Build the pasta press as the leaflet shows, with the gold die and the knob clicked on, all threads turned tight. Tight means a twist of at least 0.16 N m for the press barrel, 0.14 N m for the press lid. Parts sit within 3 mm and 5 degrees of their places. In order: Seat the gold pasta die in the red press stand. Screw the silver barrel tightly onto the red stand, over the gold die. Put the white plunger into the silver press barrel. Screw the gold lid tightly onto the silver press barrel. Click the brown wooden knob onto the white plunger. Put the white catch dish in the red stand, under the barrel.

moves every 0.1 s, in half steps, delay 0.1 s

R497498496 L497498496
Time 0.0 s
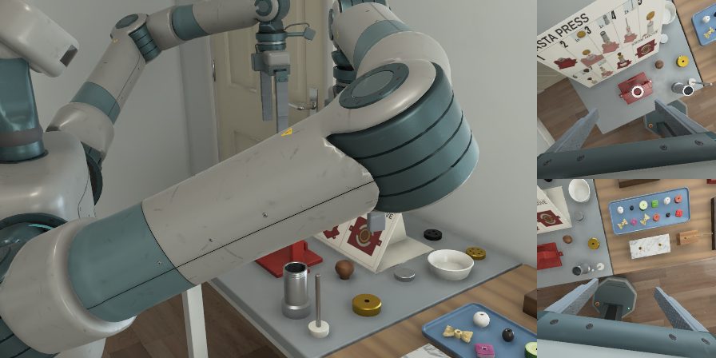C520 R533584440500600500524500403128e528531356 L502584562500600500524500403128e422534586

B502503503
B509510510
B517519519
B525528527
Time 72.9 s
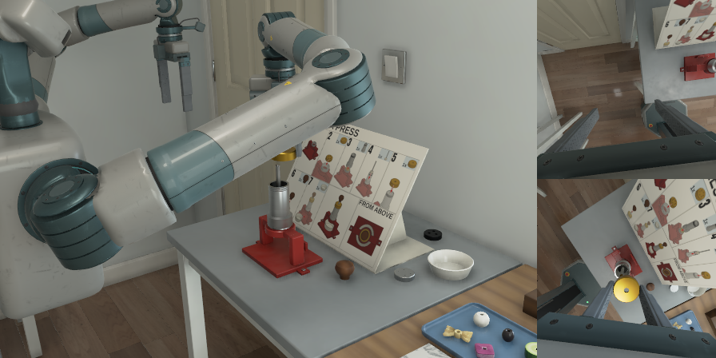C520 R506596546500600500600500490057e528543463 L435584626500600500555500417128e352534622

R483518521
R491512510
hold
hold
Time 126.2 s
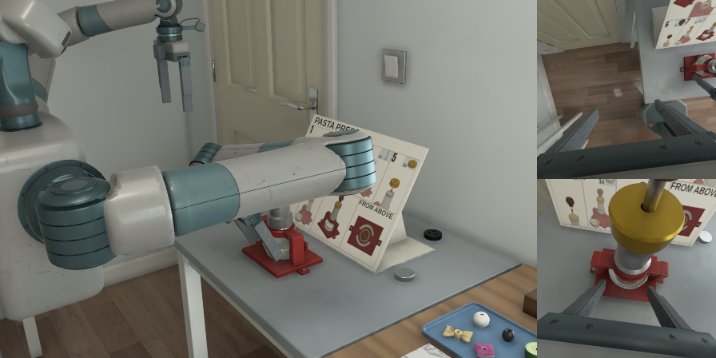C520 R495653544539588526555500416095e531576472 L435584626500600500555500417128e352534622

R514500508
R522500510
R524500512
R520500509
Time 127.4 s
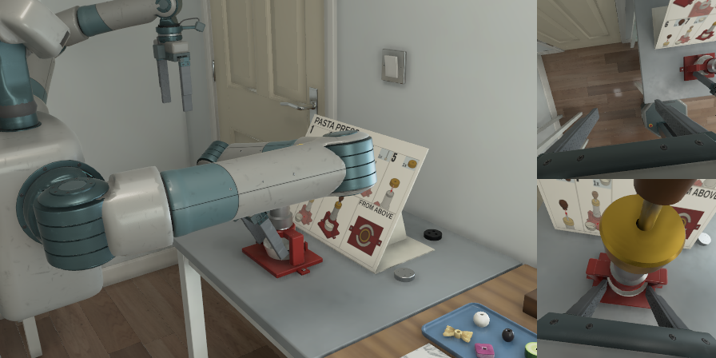C520 R499653545539589524553499415088e531576471 L435584626500600500555500417128e353534622

R503498506
R501498506
R499498504
R497498505
hold
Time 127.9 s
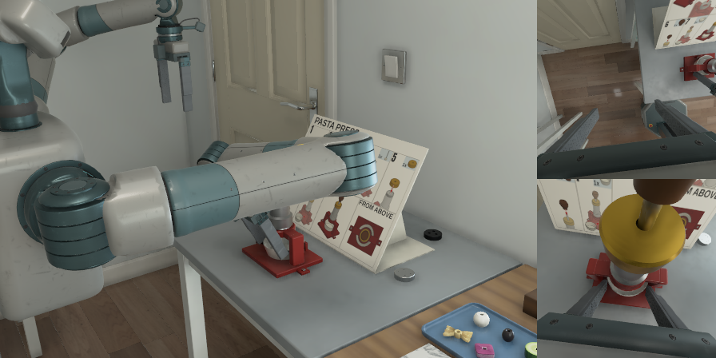C520 R498653545539589524553499415087e531576471 L436584626500600500555500417128e352534622

R500498502
hold
hold
R488494492506506501500
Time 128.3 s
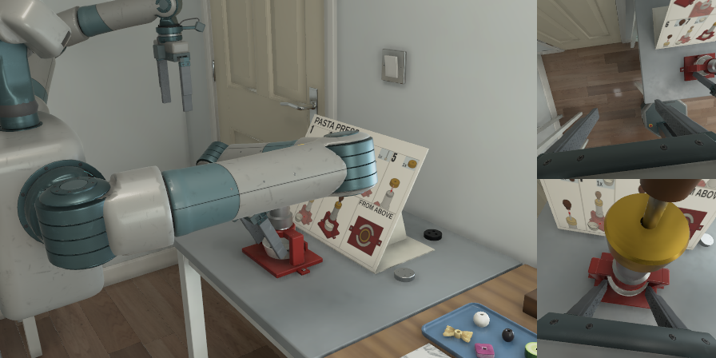C520 R498653546539589525554500416086e531576471 L435584626500600500555500417128e352534622

R477490486511512502500
R468486479515520506500
R470486479515524508500
R479490485
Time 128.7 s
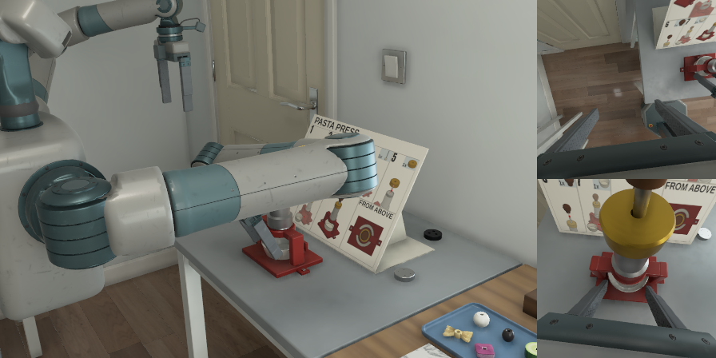C520 R495652544539588527549505413085e531577471 L436585627499600500555500417128e352534622

R491494493505508503500
hold
hold
R497496496504506501500
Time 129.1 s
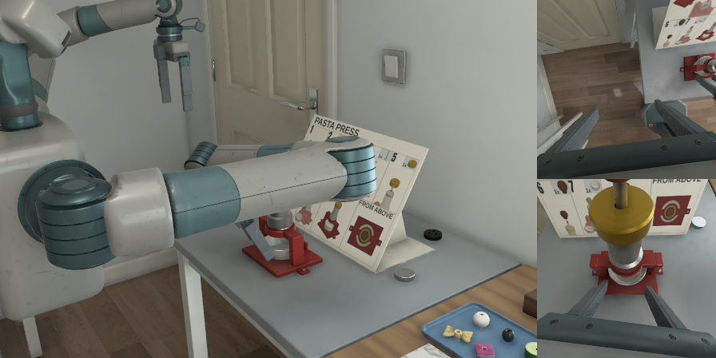C520 R492651543539588528542510410085e531579471 L436584626500600500555500417128e352534622

R495494495509514505500
R493492493515524508500
R493492493520532511460
R491492493522536512460
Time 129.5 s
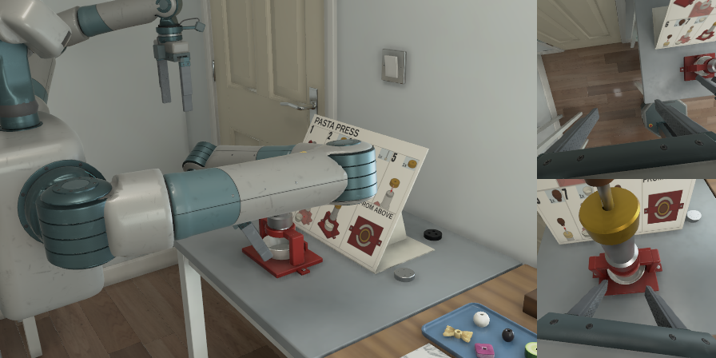C520 R492650542539587530532517407085e532580471 L435584626500600500555500417128e352534622

R493492493522536512460
R493492493522536512469
R495494493522536512500
R497494494524538512500
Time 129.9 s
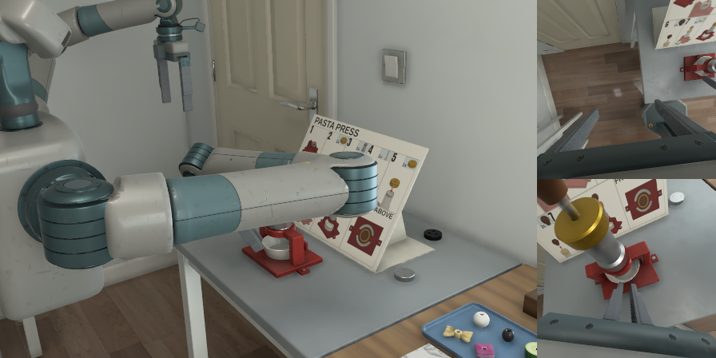C520 R490649542539586533512531405016e532585469 L435584626500600500555500417128e352534622

R500496498524538512500
R500498498522538510500e502506500
R500500498522536510500e500496502
R500498500522536510500e502492502
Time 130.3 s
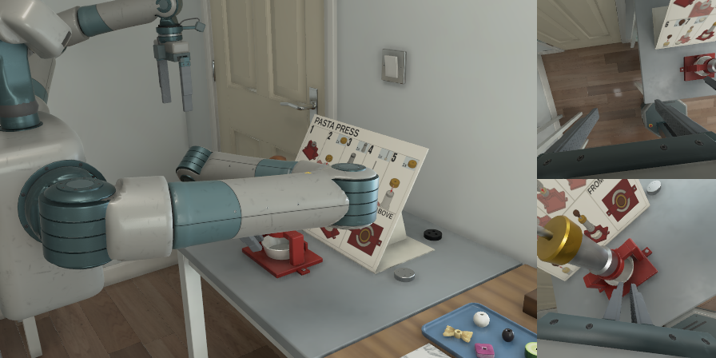C520 R490649541541584535486544411016e532590469 L436584626500600500555500417128e352534622

R502500500524536512500e498490502
R504500499524538512500
R504500499522538512500e499494504
R504502499522536512500e499490504
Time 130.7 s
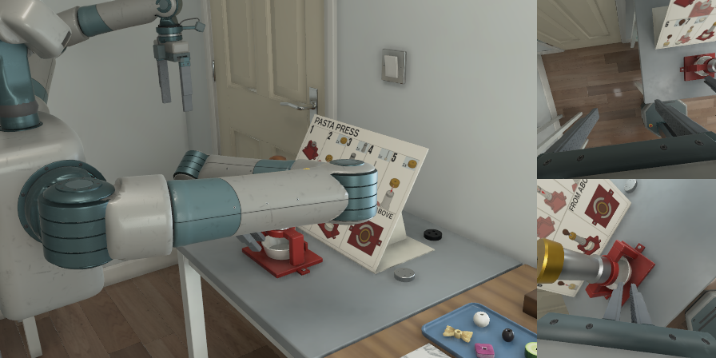C520 R491649542544582538461555426016e532588469 L435584626500600500555500417128e352534622

R504500499522536512500
R504500499522534512500e496502503
R504502499520534511500e501496504
R504500499517526507500
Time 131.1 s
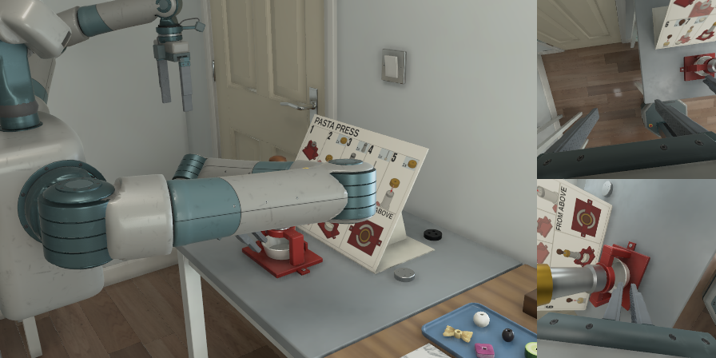C520 R491649542545580539444560443016e532588470 L435584626500600500555500417128e352534622

R502500498513518506500
R500500498507510503500
hold
R500498498
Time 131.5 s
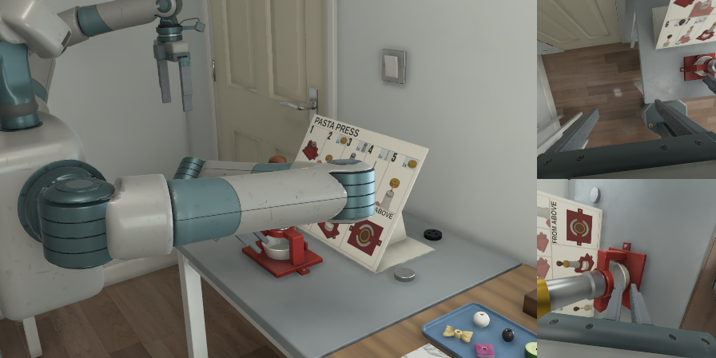C520 R492650542548579540434562457016e531589470 L435584626500600500555500417128e352534622

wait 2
R504504499
R509512503
R511516504
R511516504
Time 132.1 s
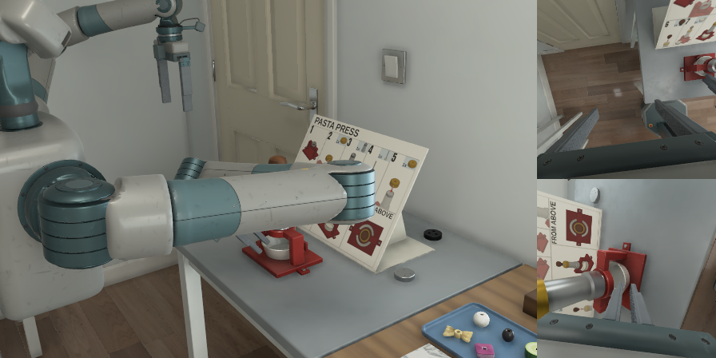C520 R493651542548579539434562457016e531589470 L435584626500600500555500417128e352534622

R504510501
R499506496
R495502495
R495502495
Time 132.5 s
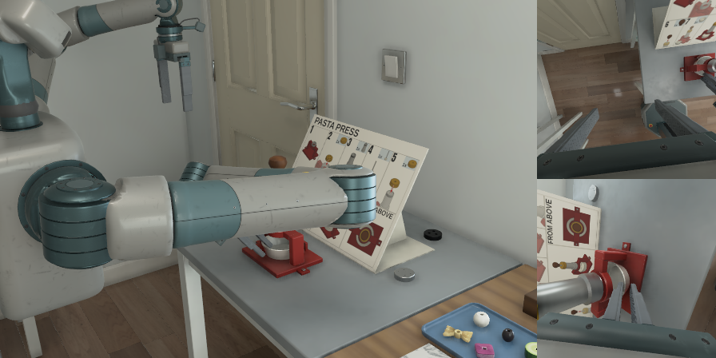C520 R494653543548578539434562457016e531591470 L436584626500600500555500417128e352534622

R495500495
hold
hold
hold
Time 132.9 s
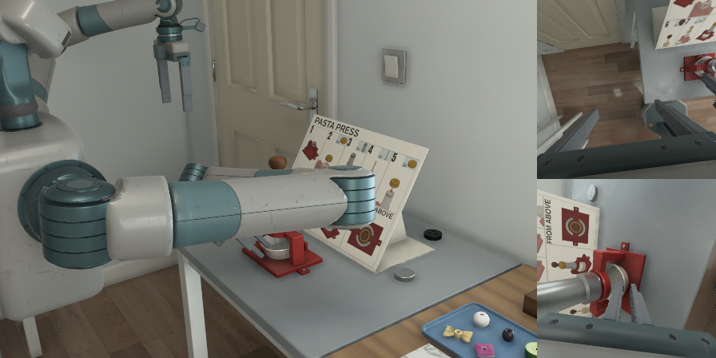C520 R493653543548578539434562457016e531591470 L435584626500600500555500417128e352534622

R500498498
hold
R502496500
R502494500
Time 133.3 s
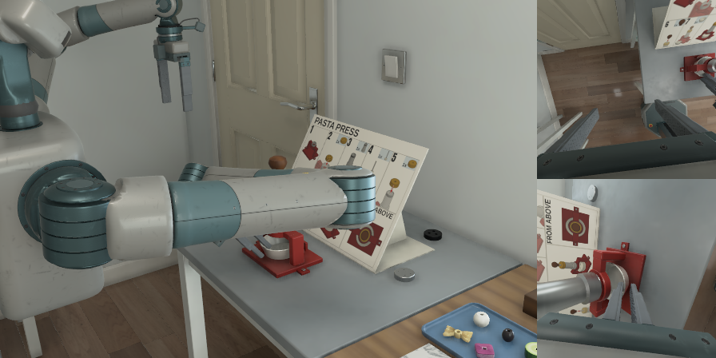C520 R493653543548578539434562457016e531591470 L435584626500600500555500417128e352534622

hold
hold
hold
R493486493
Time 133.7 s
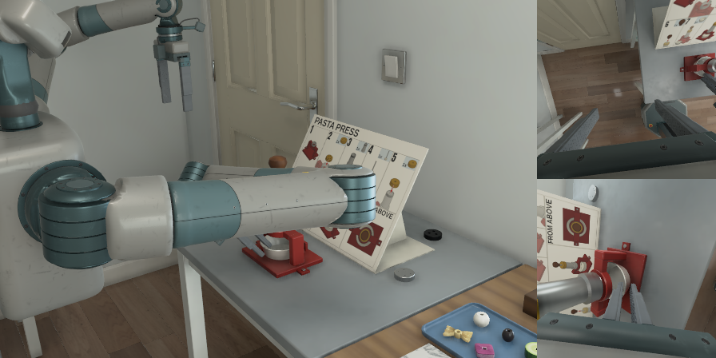C520 R494653543548579539434562457016e531591470 L435584626500600500555500417128e352534622

R488476488e499478506
R483470485e500458510
R483468481e498442513
R479464471e498434511 Le504502501
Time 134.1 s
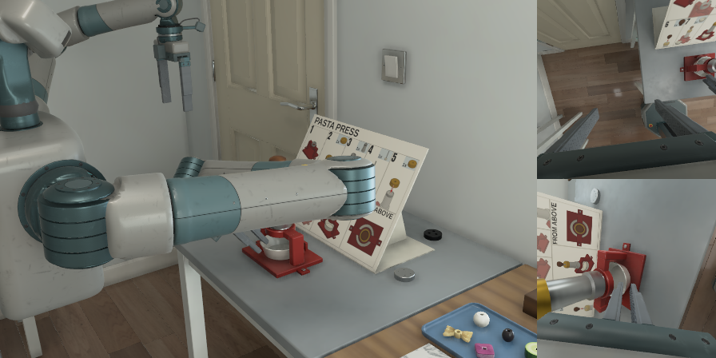C520 R492649541548578540434562457016e531587471 L435584626500600500555500417128e352534622

R477456461e495420509
R473450450e495414505
R471448446500500500540e489404506
R474456452500500500540e492422501
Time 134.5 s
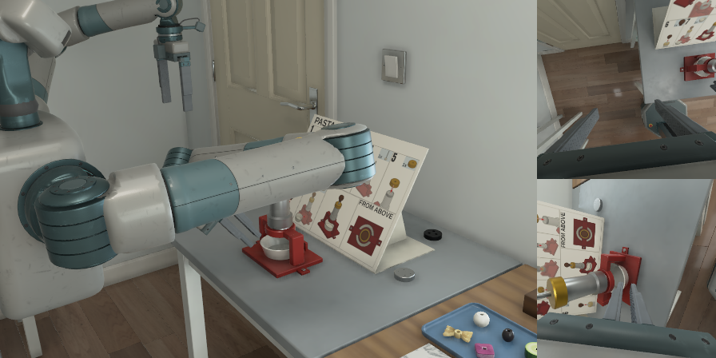C520 R487641534548578540434562457016e530573473 L436584626500600500555500417128e352534622

R482466465498500500540
R490480479498502500515
hold
hold
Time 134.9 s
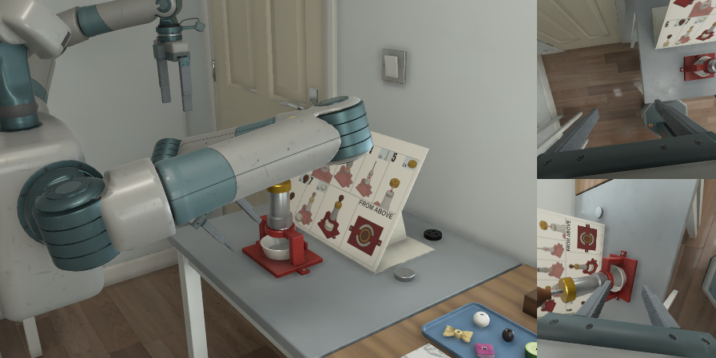C520 R484636529548578539434562457070e529563473 L435584626500600500555500417128e352534622

hold
hold
hold
hold
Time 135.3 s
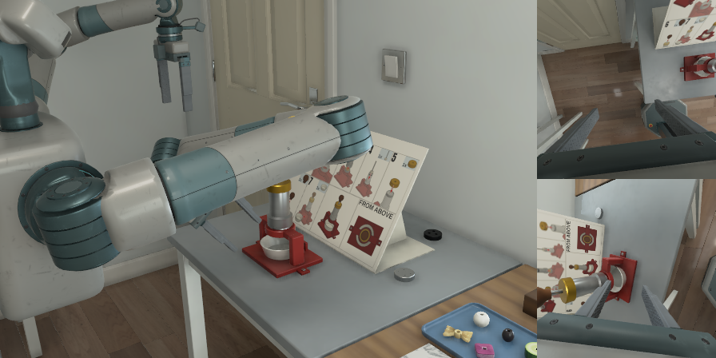C520 R484636529548579539434562457070e529562474 L435584626500600500555500417128e352534622

hold
hold
hold
hold
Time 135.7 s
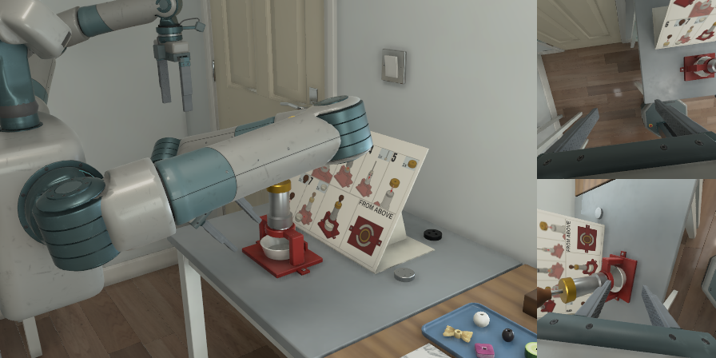C520 R484636529548579539434562457070e529562474 L436584626500600500555500417128e352534622

done
